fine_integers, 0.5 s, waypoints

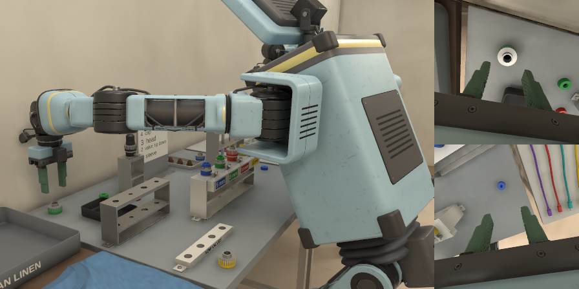R 423 -310 245, 0 0 -100, 0 -100 0, 44. L 631 460 83, 0 0 -100, 21 -98 0, 50. Base. Camera -419 1001 501, 62 -74 -26, -76 -65 2
42324,-30998,24470,-31396,7,25,4424,63072,45973,8316,-31212,-3337,43,4979,0,0,0

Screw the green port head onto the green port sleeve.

42287,-30979,24371,-31417,8,30,4424,63497,45952,1854,-31226,-3200,43,4979,-12,-10,0
